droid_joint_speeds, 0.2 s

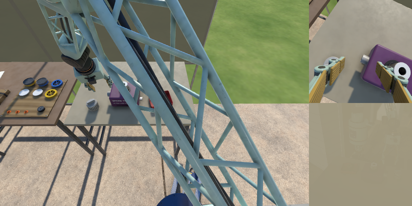R joints -61 46 98 -35 20 -125, 532 768 181, 32 18 -93, 60 -80 6, 93. Torso joints 230. Base. Camera 50 235 832, 57 20 -79, 34 -94 0

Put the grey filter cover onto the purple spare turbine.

[-0.04, 0.17, -0.43, 1.16, 0.47, -1.27, 0.48, 0.000, 0.000, 0.000, 0.00]
